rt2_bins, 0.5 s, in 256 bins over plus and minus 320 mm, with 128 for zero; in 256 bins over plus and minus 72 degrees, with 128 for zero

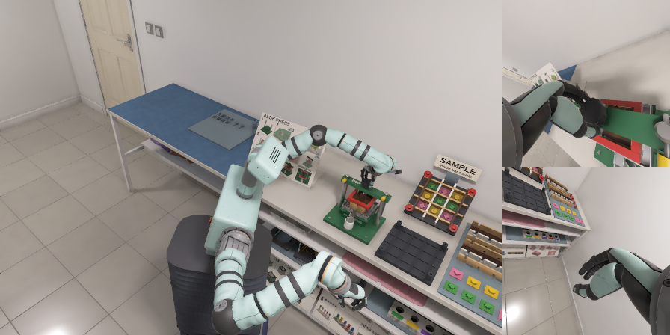R 459 -401 312, -1 0 -100, 100 8 -1, 17, tips 13 24 105, 20 54 105, 5 54 105. L 604 289 234, 1 0 -100, 32 -95 0, 44, tips 13 -11 105, 20 -68 105, 5 -67 105. Base. Camera 236 -1007 1240, -10 79 -61, 99 15 3

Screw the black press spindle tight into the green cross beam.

0 128 128 128 128 128 128 199 128 128 128 128 128 128 128 128 128 128 128 127 129 128 36 164 128 127 128 128 129 128 128 129 128 128 128 128
